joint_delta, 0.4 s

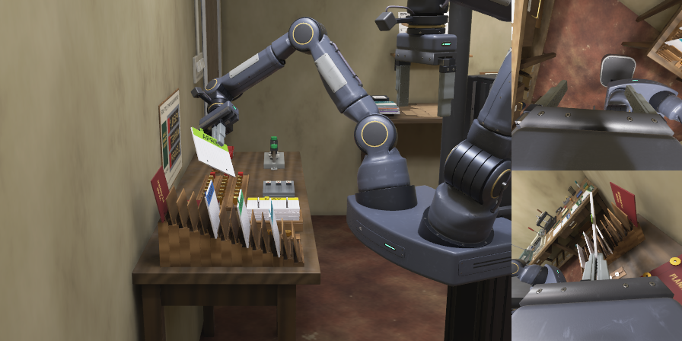R joints 35 25 -9 84 44 88 -87, 457 -359 255, 30 83 -48, 63 -55 -55, 3. L joints 19 -11 18 84 -17 105 -6, 303 326 444, 0 0 -100, 0 -100 0, 110. Torso joints 568. Base. Camera 981 1258 619, -35 -90 -25, -93 37 -1

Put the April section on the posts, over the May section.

R599488424680576519485497 L500500500499500500500500 B500500500
